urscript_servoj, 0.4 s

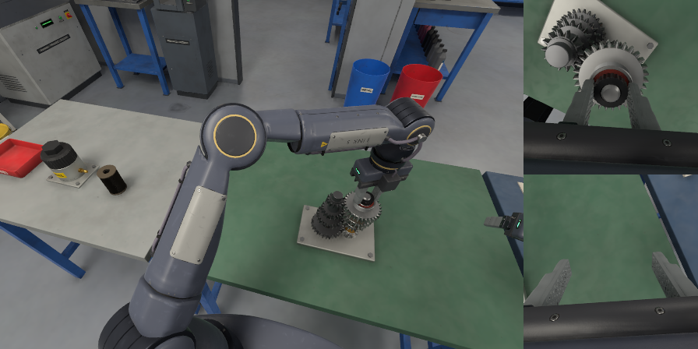R joints -62 12 -99 115 28 21 134, 441 -434 217, 60 -16 -79, -25 -97 0, 90. L joints -25 60 36 61 136 -86 90, 473 -133 197, 0 0 -100, 47 -88 0, 36. Torso joints 541. Base. Camera 48 19 702, 64 17 -75, 26 -97 0
servoj([-1.0761, 0.2097, -1.7238, 2.0075, 0.4824, 0.3736, 2.3370]) # right
rq_move(45) # right
servoj([-0.4437, 1.0432, 0.6328, 1.0733, 2.3800, -1.4958, 1.5652]) # left
rq_move(171) # left
set_torso([0.541])
set_base([0.000, 0.000, 0.0000])

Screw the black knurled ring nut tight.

servoj([-0.3860, 1.0859, 0.7770, 1.0766, 2.2631, -1.5446, 0.7252]) # left
rq_move(255) # left
set_base([0.000, 0.000, -0.0001])
